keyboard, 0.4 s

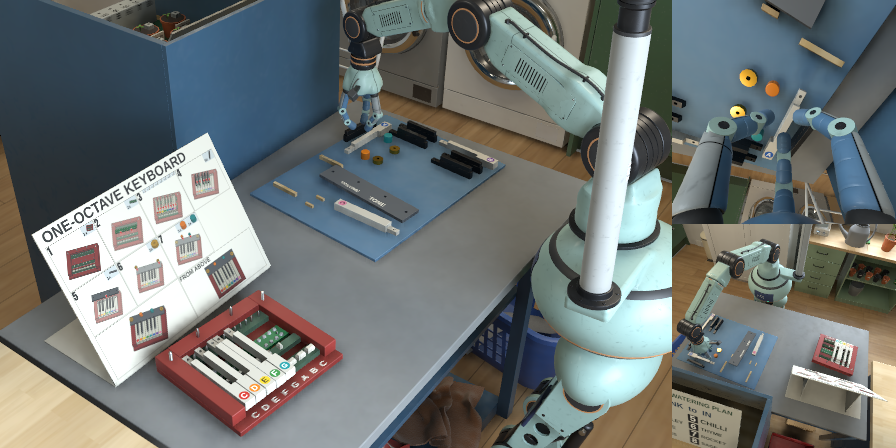R 73 1051 1868, 0 100 -2, -69 1 72, 26, tips 0 -21 147, 18 10 147, -18 10 147. Base. Camera 1140, 1 59 81, 100 -1 0

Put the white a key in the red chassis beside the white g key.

> d7 f30 w45 q5 x1
